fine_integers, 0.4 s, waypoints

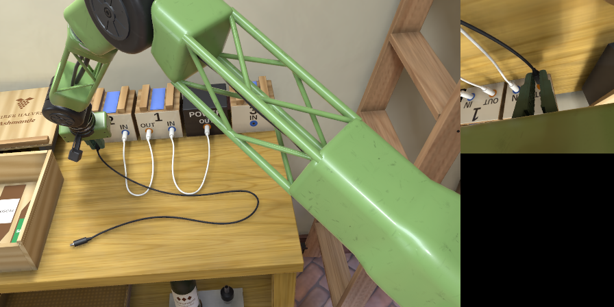R 1089 51 889, 33 -26 -91, 60 80 -2, 11. Base. Camera 141 390 1697, 57 -47 -68, -67 -74 -5
108874,5052,88872,8500,25949,-2128,1114,0,0,0

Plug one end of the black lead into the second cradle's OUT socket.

110635,3577,87764,9176,25376,-2158,0,10,-6,-4
